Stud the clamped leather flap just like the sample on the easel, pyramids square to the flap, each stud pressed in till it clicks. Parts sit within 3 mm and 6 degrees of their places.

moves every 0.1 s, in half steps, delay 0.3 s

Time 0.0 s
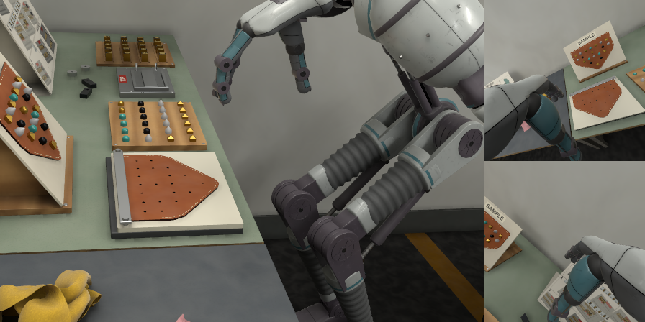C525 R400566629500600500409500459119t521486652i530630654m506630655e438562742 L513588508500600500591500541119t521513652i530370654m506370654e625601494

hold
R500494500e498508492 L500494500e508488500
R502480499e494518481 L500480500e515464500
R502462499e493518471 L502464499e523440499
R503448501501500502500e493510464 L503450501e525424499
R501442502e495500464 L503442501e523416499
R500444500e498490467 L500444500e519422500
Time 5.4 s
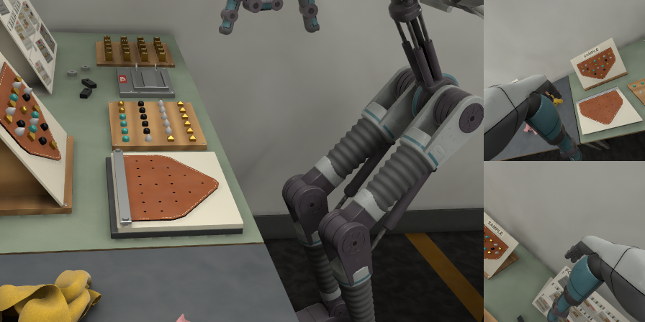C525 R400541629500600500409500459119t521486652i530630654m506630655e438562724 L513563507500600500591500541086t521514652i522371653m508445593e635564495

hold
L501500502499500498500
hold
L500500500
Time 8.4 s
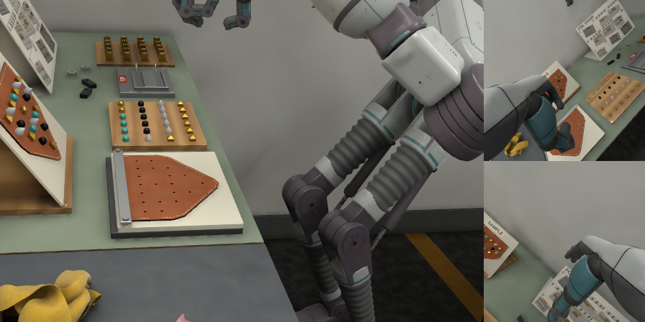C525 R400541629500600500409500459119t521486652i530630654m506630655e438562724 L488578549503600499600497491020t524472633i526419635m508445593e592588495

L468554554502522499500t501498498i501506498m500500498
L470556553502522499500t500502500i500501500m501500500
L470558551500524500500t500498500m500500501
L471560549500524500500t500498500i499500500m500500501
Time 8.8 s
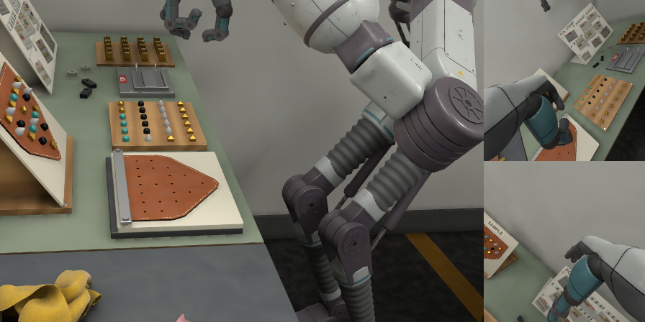C525 R400541629500600500409500459119t521486652i530630654m506630655e438562724 L482588560503600498597496475012t524465633i527421635m508445593e582595499

L472562546500524500500t501492497i501507497m500500497
L476566543500524500500t500498500i500499500m500501500
L479568540500524500500m500500501
L480570536500524500500i499495502
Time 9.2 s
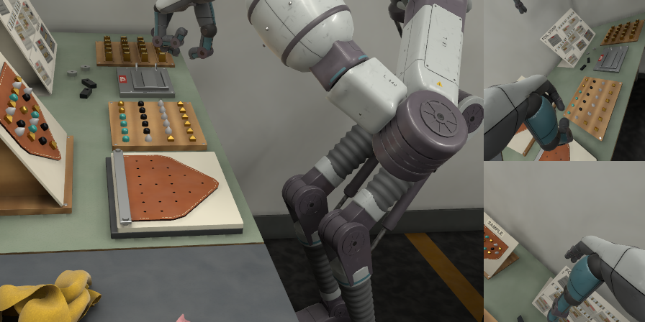C525 R400541629500600500409500459119t521486652i530630654m506630655e438562724 L476599571504600498591496460009t524463633i526423635m508445593e576602504

L480572531500524500500
L483574526500522500500
L487566519502518499500
L493554513502516499500
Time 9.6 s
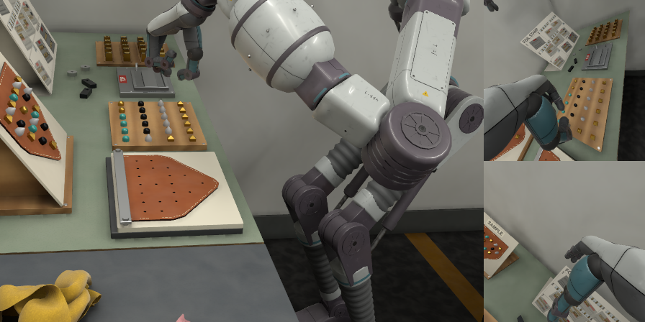C525 R400541629500600500409500459119t521486652i530630654m506630655e438562724 L471613578504600497583495445008t524462633i526422635m508446593e573609508

L498540507500512500500
L499530503500508500500
L499518503500506500500
L500512500
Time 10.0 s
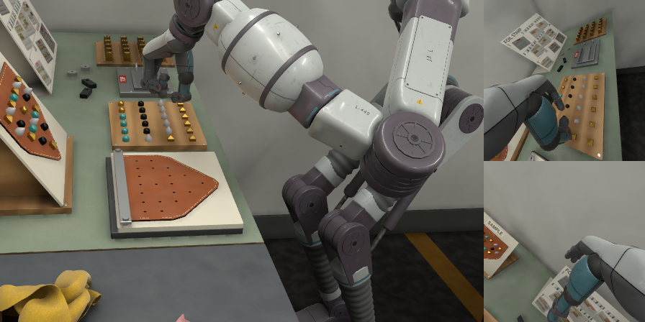C525 R399541629500600500409500459119t521486652i530630654m506630655e438562724 L469626582504600497575495435008t524462633i526422635m508446593e573615512

hold
hold
hold
L499490503
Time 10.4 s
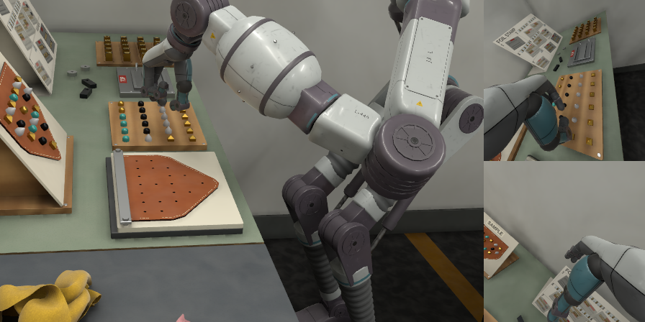C525 R399541629500600500409500459119t521486652i530630654m506630655e438562724 L469629582504600496573494432008t524462633i526422635m508446593e574616513

L499486504
L498512507
L498546507
L499556504501500502500
L500540500
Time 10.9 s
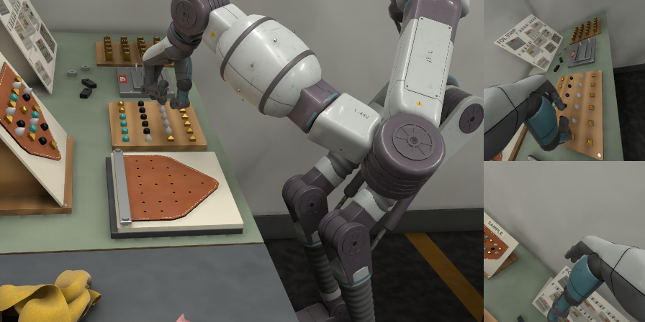C525 R400541629500600500409500459119t521486652i530630654m506630655e438562724 L469628583504600496573494432008t524462633i526422635m508446593e573616513

L500522500
L500512500
hold
hold
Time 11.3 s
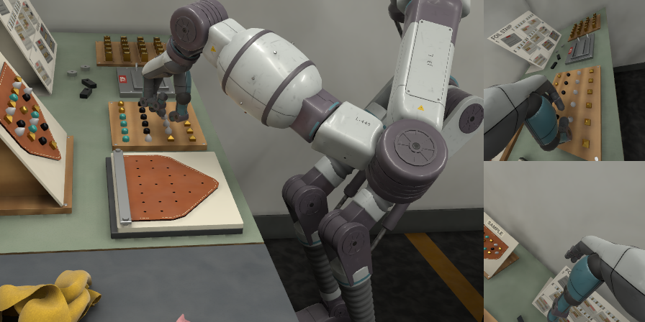C525 R399541629500600500409500459119t521486652i530630654m506630655e438562724 L469636583504600497573495432008t524462633i526422635m508446593e576619514

hold
hold
L500502500
hold
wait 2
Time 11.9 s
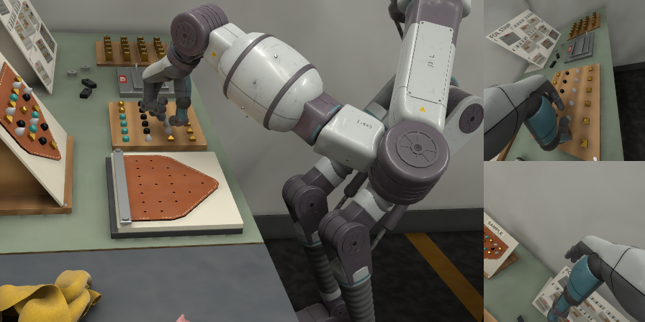C525 R400541629500600500409500459119t521486652i530630654m506630655e438562724 L469638583503600496573495432008t524462633i526422635m508446593e577619514

L500510500
L500518500
L500524500
L500520500t500497500i500502500
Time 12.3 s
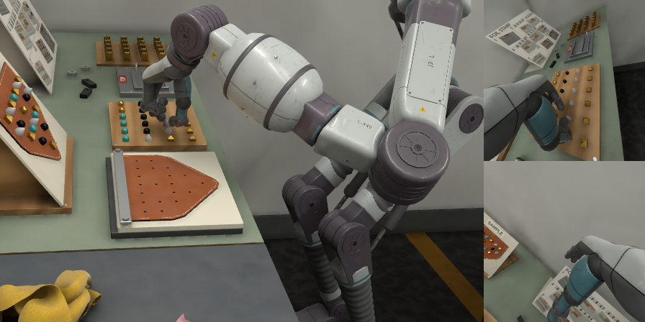C525 R400541629500600500409500459119t521486652i530630654m506630655e438562724 L469638583503600496573495432008t524462633i526422635m508446593e577619515

L500514500t500493500i501505500
L500508500
Li501505500
Lt500502500i500505500
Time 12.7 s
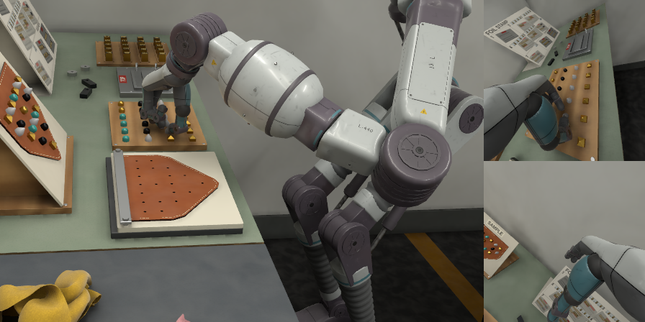C525 R400541629500600500409500459119t521486652i530630654m506630655e438562724 L469642583503600497573495432007t524461633i526423635m508446593e578621515

Li500505500
Lt500501500i499500500
R500500500 Lt500497499i500501499m500500499
Lt500495499m500500496
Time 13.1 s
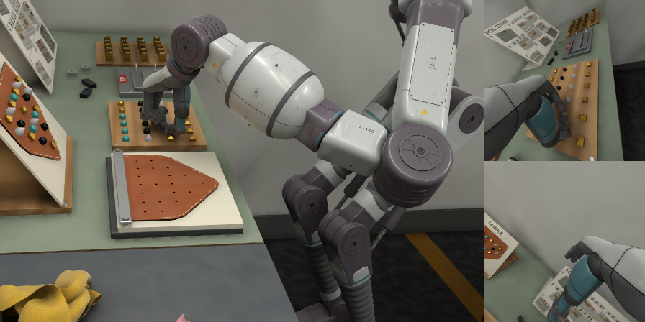C525 R400541629500600500409500459119t521486652i530630654m506630655e438562724 L469643583503600497573495432000t524458633i527429636m508446593e579621515

Li500503499
L500494500m500500496
L500484500t501496498i501504498m500500496
L500466487t501495498i501505498m500500496
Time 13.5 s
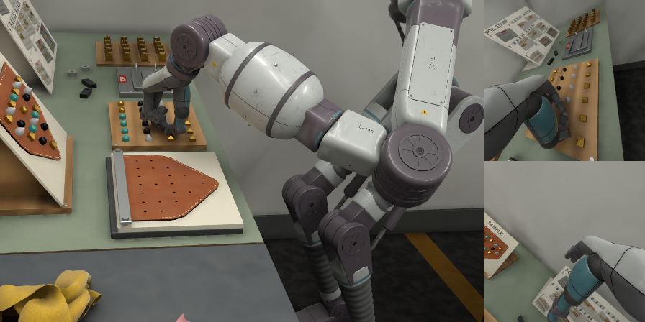C525 R400541629500600500409500459119t521486652i530630654m506630655e438562724 L469643583503600497573495432000t524457633i527429635m508445591e579621515

L503448468t501494497i501506497m500500496
L504444438m500500496
L505458408
L507478387t501492497i501507497m500500497
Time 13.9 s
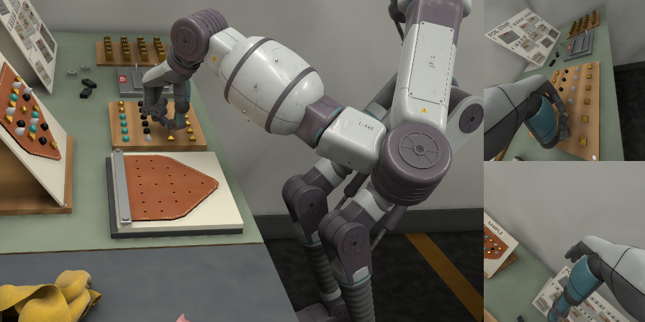C525 R399541629500600500409500459119t521486652i530630654m506630655e438562724 L469638582503600496573495432000t524457633i527430635m509445586e578620515

L507492381
L507498381i501508496m500499497
L506500379
L508500378
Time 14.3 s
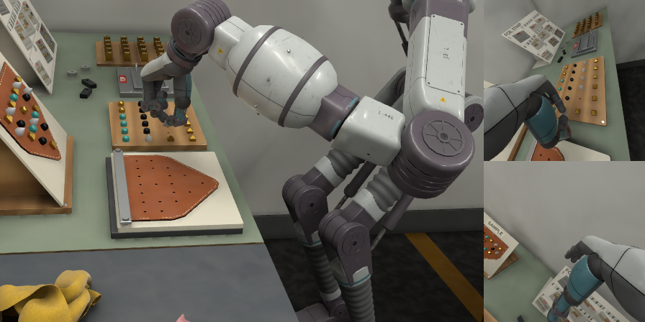C525 R400541629500600500409500459119t521486652i530630654m506630655e438562724 L470631564503600497573495432000t524457633i527430636m509445582e583612508

L508500378
L507500381
L507498381
L507500381
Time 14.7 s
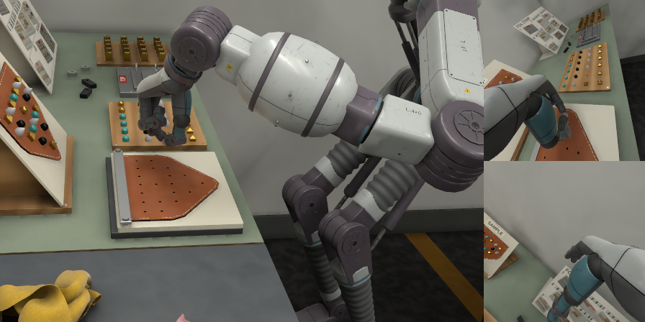C525 R400541629500600500409500459119t521486652i530630654m506630655e438562724 L472631540503600497573496432000t524457634i527430636m509444579e592605503

L506500379497500499500
L507500387
L505500396
L505502421
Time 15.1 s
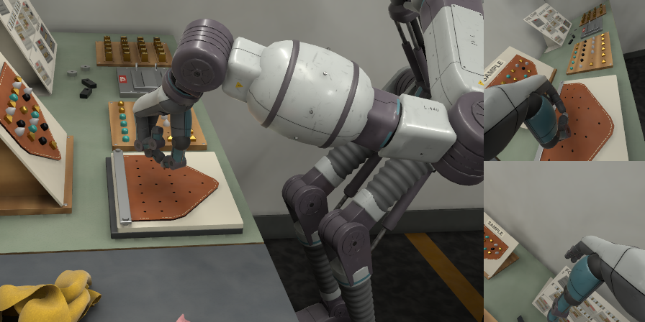C525 R400541629500600500409500459119t521486652i530630654m506630655e438562724 L473631518503600497573495432000t524457634i527430636m509444579e596600500

L504508451
L502510479
L500508492
hold
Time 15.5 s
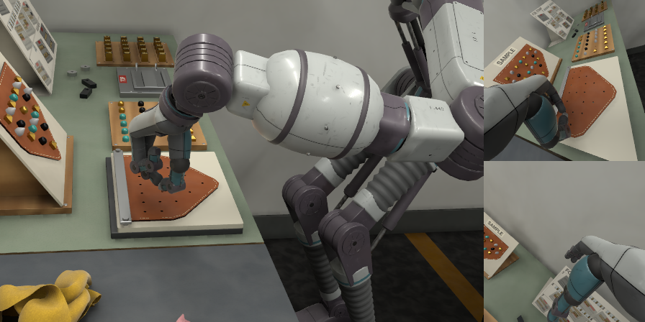C525 R400541629500600500409500459119t521486652i530630654m506630655e438562724 L474631497504600497573495432000t524457634i527430636m509444579e595598499

L500502500t502491495m500500499
L500502500
hold
hold
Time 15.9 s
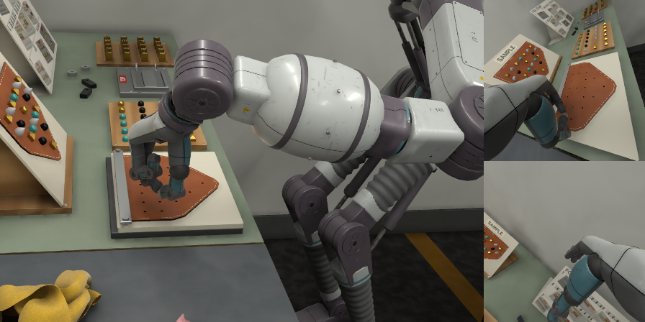C525 R400541629500600500409500459119t521486652i530630654m506630655e438562724 L474633495504600496573494432000t524457634i527430636m509444579e595598499

hold
L501518502
L501534502
L501534502
L500518500
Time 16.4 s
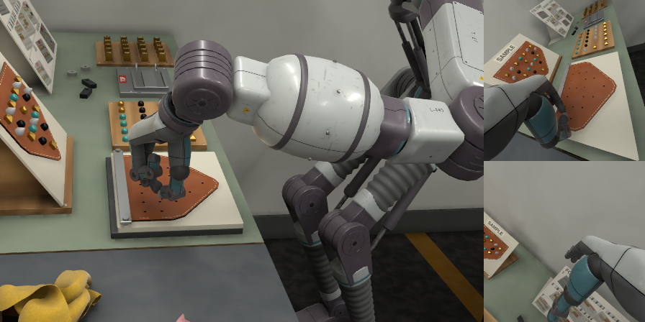C525 R400541629500600500409500459119t521486652i530630654m506630655e438562724 L475633495504600496573494432000t524457634i527430636m509444579e595598499

L500508500
L500508500
hold
hold
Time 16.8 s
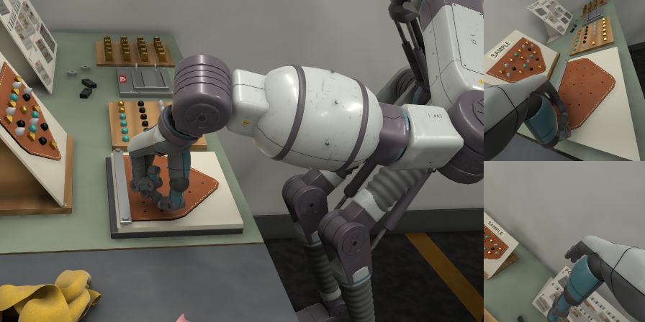C525 R400541629500600500409500459119t521486652i530630654m506630655e438562724 L475638495504600496573494432000t524457634i527430636m509444579e596600500

hold
L500506500
L500514500
L501518502
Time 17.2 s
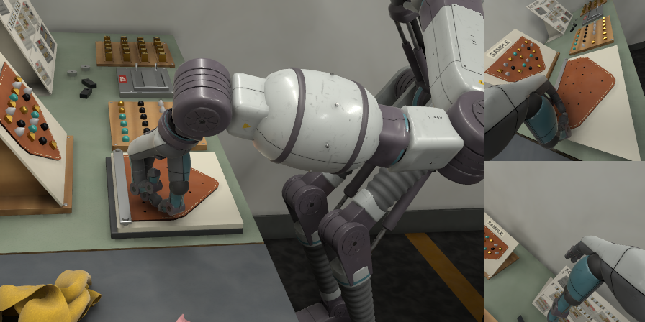C525 R400541629500600500409500459119t521486652i530630654m506630655e438562724 L475639495504600496573494432000t524457634i527430636m509444579e596600500

L501522502
L500522500
hold
hold
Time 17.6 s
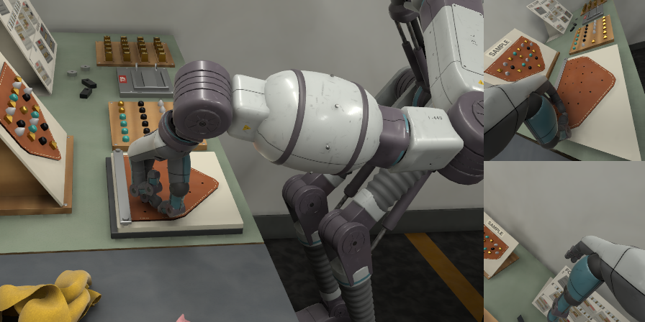C525 R400540629500600500409500459119t521486652i530630654m506630655e438562724 L475640495504600496573495432000t524458633i527430635m509444579e596600500

L502508499t501495499i501504499
L502496499t500500501i500501500
L500484500t500501500i500499500
L500472506
L496460528t500502499i500498499
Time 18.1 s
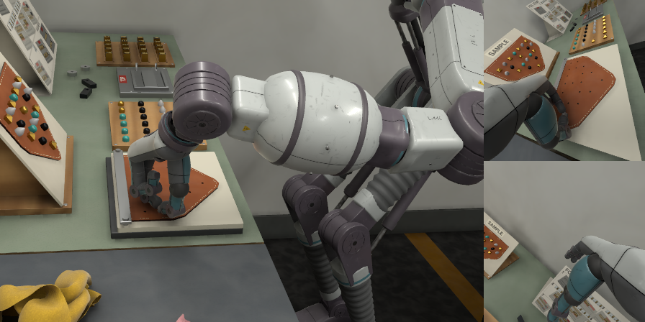C525 R400541629500600500409500459119t521486652i530630654m506630655e438562724 L475640495504600496573494432000t524458633i527430635m509444579e596601500

L490458555t500505500i499493500m500501506
L483468587t500504500m500502509
L479484607t500502500i499494501m500501510
L478496618m500500508
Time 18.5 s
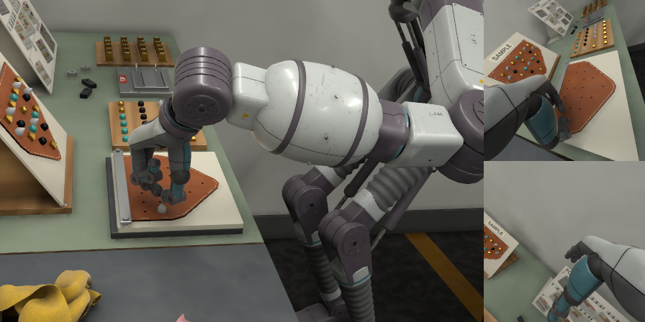C525 R400540629500600500409500459119t521486652i530630654m506630655e438562724 L474635498504600496573494432003t524459633i527429634m509444579e596599500

L477498616t500499500m500500505e476518512
L478500618m500500503
L478500618m500500502
L478502618
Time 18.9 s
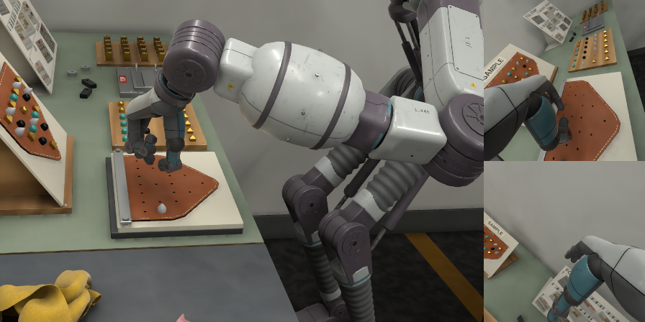C525 R400541629500600500409500459119t521486652i530630654m506630655e438562724 L470631519504600495573494432008t524462633i526422635m509446590e593602501

L477500616
L478500618
L478500618
L478500618
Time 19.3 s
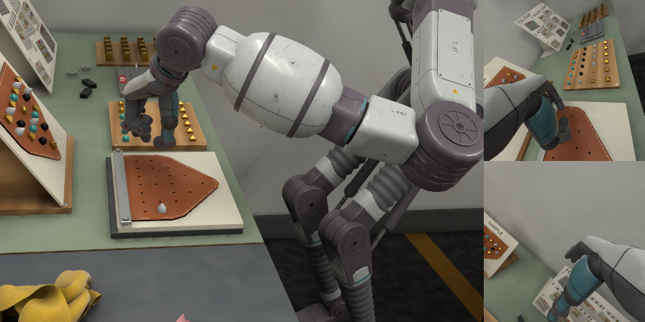C525 R400541629500600500409500459119t521486652i530630654m506630655e438562724 L465631543504600495573494432008t524462633i526422635m509446593e586606504

L479504615
L481512602
L484522584
L489528554
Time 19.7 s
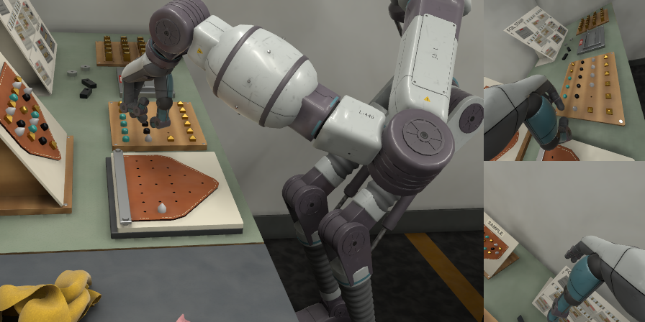C525 R400541629500600500409500459119t521486652i530630654m506630655e438562724 L461631563504600496573494432008t524462633i526422635m509446593e575613510

L495528525
L500520506
L500510500
L500504500
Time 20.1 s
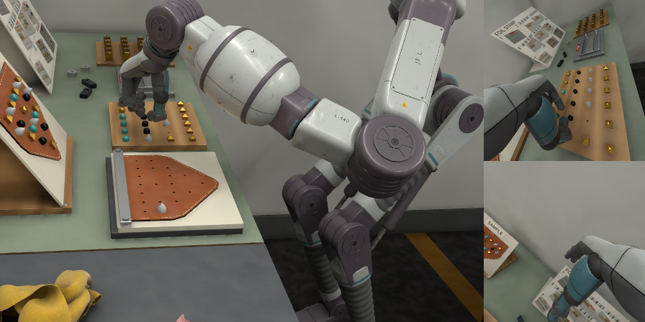C525 R400541629500600500409500459119t521486652i530630654m506630655e438562724 L458635581504600496573494432008t524462633i526422635m509446593e567618516

hold
hold
hold
hold
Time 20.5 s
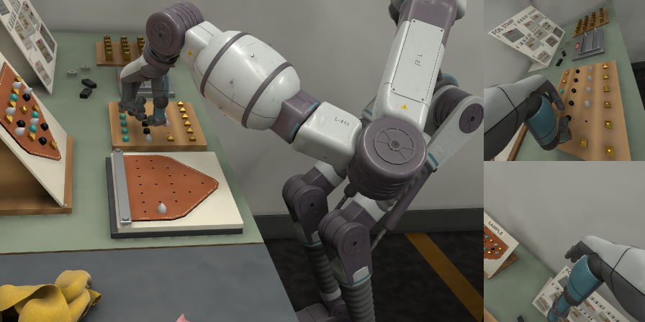C525 R400540629500600500409500459119t521486652i530630654m506630655e438562724 L458638581504600496573495432008t524462633i526422635m509446593e568619517

L499512498
L499520498
L500526500
L500520500t500499500i500501500
L500514500t500496500i500505500
L500508500
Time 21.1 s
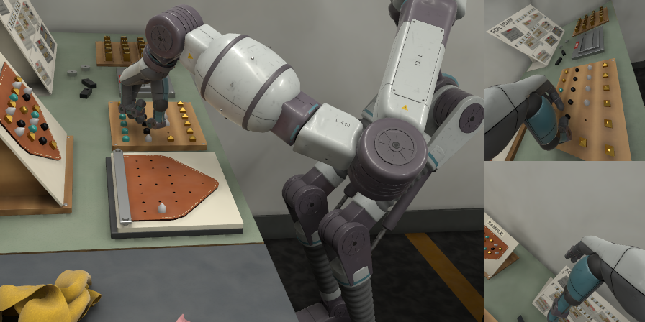C525 R400541629500600500409500459119t521486652i530630654m506630655e438562724 L458639581504600496573495432008t524462633i526422635m509446593e569620518

Lt500496500i500505500
L500502500t500497500i500505500
Lt500502500i500505500
Li500505500
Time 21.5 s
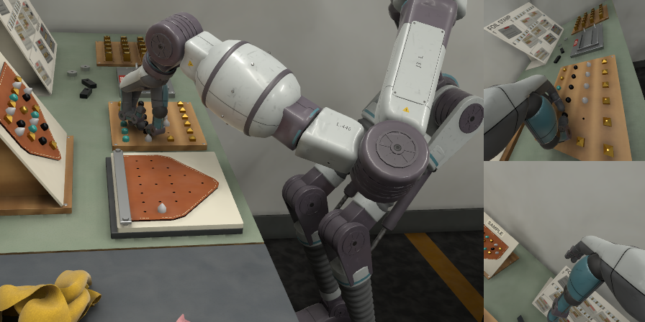C525 R400541629500600500409500459119t521486652i530630654m506630655e438562724 L458643581504600496573495432004t524460633i526424635m509446593e570621518

Lt500499499i500501499
Lt501496499i501502498m500500498
Lm500500496
L500496500t501496499i501503499
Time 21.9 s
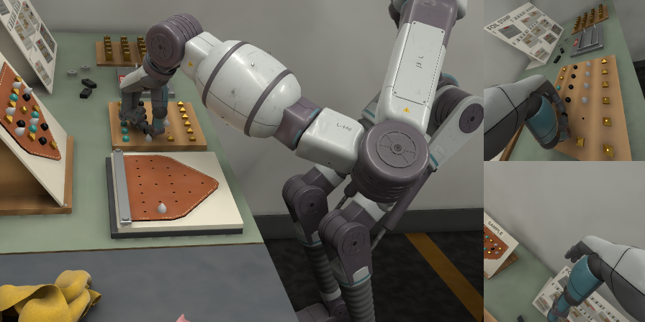C525 R400541629500600500409500459119t521486652i530630654m506630655e438562724 L458643581504600496573495432001t524459633i527430636m509446593e570621518

L500486500m500500496
L501468491m500500497
L503450476t500496499i500504498m500500497
L509446449t500495499i500505498m500500497
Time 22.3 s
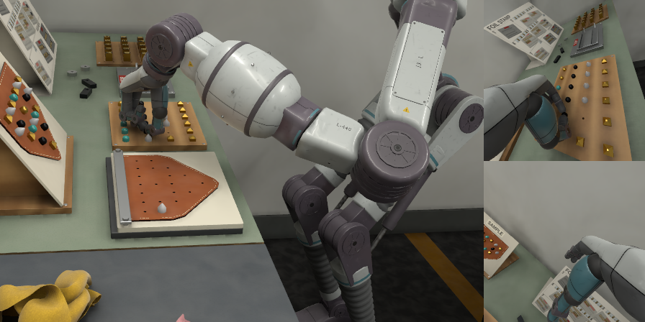C525 R400541629500600500409500459119t521486652i530630654m506630655e438562724 L458643581504600496573495432000t524458633i528430635m509446589e570621518

L516458422
L519476400t501494497i501506497m500499497
L521488391t501493497i501507497m500499497
L520498389t501492496i501508496m500499497
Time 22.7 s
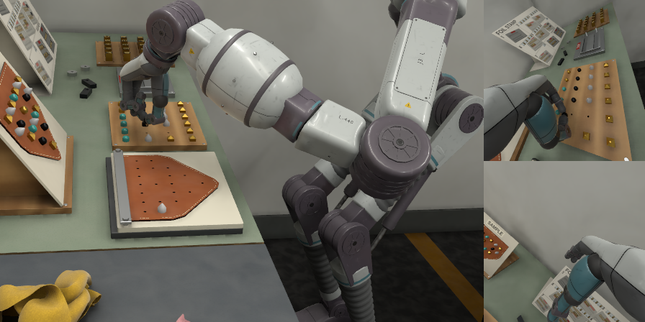C525 R400541629500600500409500459119t521486652i530630654m506630655e438562724 L458636578503600496573495432000t524458633i527430635m509446586e570617515

L520500389
L520502389t502491496m500500497
L520500389500500500500
L520500389
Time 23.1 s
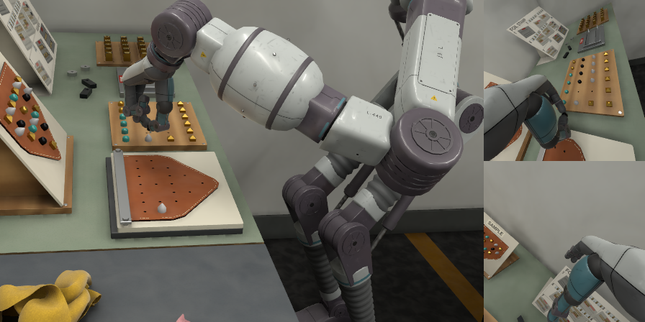C525 R400541629500600500409500459119t521486652i530630654m506630655e438562724 L463631556503600496573495432000t523457633i527430636m509445582e580611508

L520500389
L520500389
L521500391
L520502395
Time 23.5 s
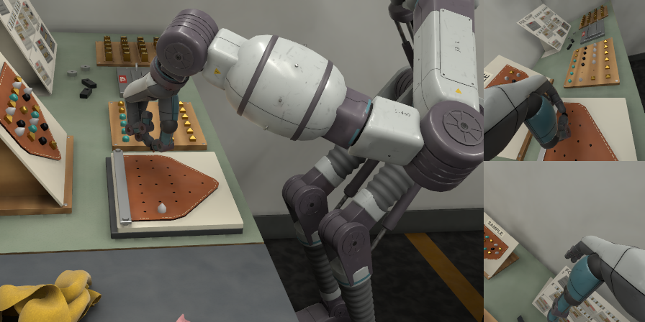C525 R400541629500600500409500459119t521486652i530630654m506630655e438562724 L467632534503600497573495432000t524457634i527430636m509445579e588605503

L518508411
L513514433
L507518462
L502518485
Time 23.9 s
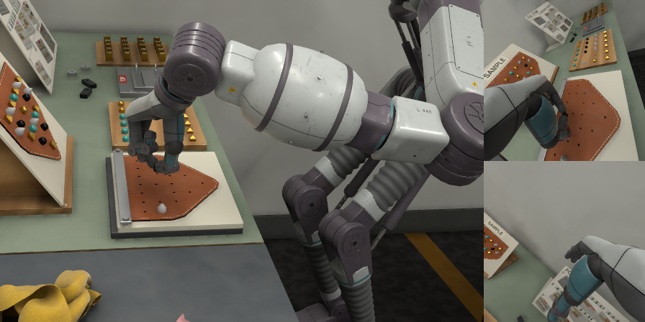C525 R400541629500600500409500459119t521486652i530630654m506630655e438562724 L471632512503600497573495432000t524457634i527430636m509445579e594601501

L499512498
hold
L500502500
L500502500
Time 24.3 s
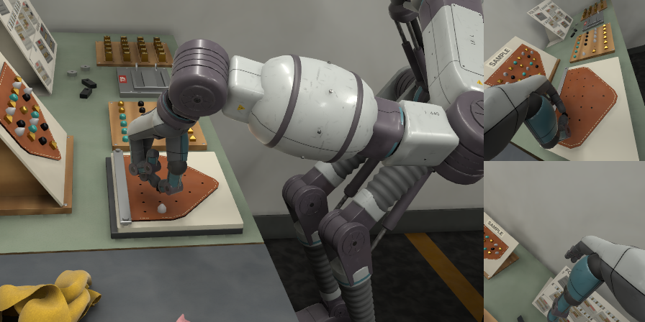C525 R400541629500600500409500459119t521486652i530630654m506630655e438562724 L473635503504600497573495432000t524457634i527430636m509445579e595600500

hold
hold
hold
L500506500
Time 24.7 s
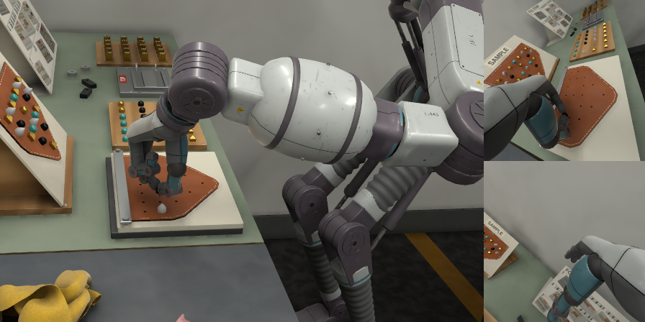C525 R400541629500600500409500459119t521486652i530630654m506630655e438562724 L473636502504600496573495432000t524457634i527430636m509445579e595600500

L501514502
L501516502
L500512500
L502508499
L502508499
